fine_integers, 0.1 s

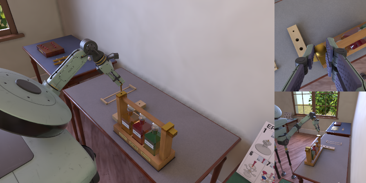R 657 272 1111, 47 -26 -84, -49 -87 -1, 21. Base. Camera 73 -469 1692, 57 59 -57, 72 -70 -1
65674,27218,111150,27922,-7414,8257,2054,0,0,0

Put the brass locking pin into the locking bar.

65261,26876,110774,27845,-7425,8203,952,9,12,1
